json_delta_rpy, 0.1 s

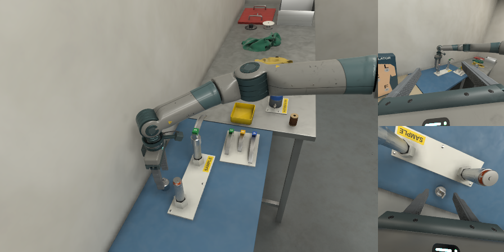R 786 -233 67, -1 0 -100, -1 100 0, 76. L 395 354 368, 53 -84 -7, -80 -53 29, 128. Base. Camera 553 353 835, 14 -74 -66, -99 -11 -9

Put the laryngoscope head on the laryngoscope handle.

{"right": {"position": {"x": -0.2, "y": -0.1, "z": -7.1}}}
